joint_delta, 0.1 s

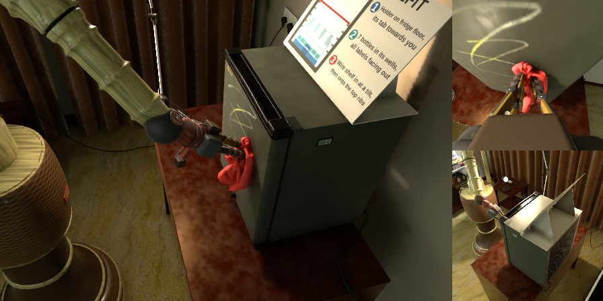R joints 24 24 12 102 -95 -34 61, 743 -144 1095, 70 30 -65, 39 -92 0, 15. Torso joints 266. Base. Camera 561 -840 1780, 15 71 -69, 98 -17 5

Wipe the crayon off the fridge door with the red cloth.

R543537481458449472527494 B500500500
